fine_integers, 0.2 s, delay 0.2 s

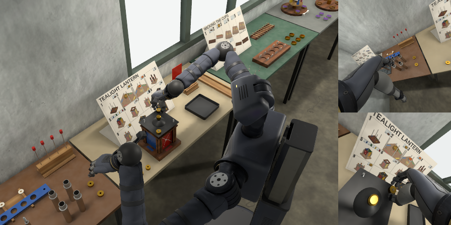R 529 -171 189, 0 1 -100, 93 -37 -1, 27, tips 15 26 125, 24 68 126, 7 68 125, -10 40 66, -21 39 59. L 443 343 347, 0 0 -100, -100 0 0, 96, tips 15 12 123, 21 -106 124, 4 -106 125, -13 -107 122, -28 -104 102. Base. Camera -26 826 1287, 32 -64 -70, -90 -45 0
52933,-17126,18873,-25886,-17643,-32,2706,1549,2605,12455,2366,6803,12554,661,6821,12508,-969,4023,6589,-2139,3929,5914,44265,34324,34718,22222,-22200,-14,9600,1501,1198,12309,2111,-10566,12424,400,-10619,12530,-1256,-10691,12154,-2816,-10436,10223,0,0,0

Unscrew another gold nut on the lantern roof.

52916,-17150,18827,-30990,-4987,70,2714,1535,2615,12457,2363,6797,12556,662,6828,12505,-970,4022,6599,-2117,3934,5926,44261,34335,34721,22217,-22198,-4,9600,1501,1198,12309,2112,-10566,12424,400,-10619,12530,-1256,-10691,12154,-2816,-10436,10223,8,13,-3
